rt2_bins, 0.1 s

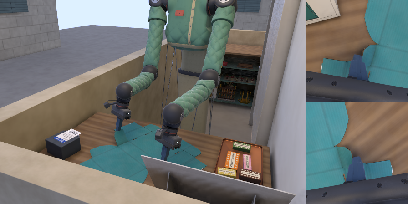R 882 -26 62, 19 -8 -98, -32 -95 1, 0. L 994 307 64, 21 -6 -98, -32 -95 -1, 0. Base. Camera 1795 710 709, -80 -46 -39, -51 86 2

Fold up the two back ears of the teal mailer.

0 133 139 128 128 128 128 255 125 117 128 128 128 128 255 128 128 128
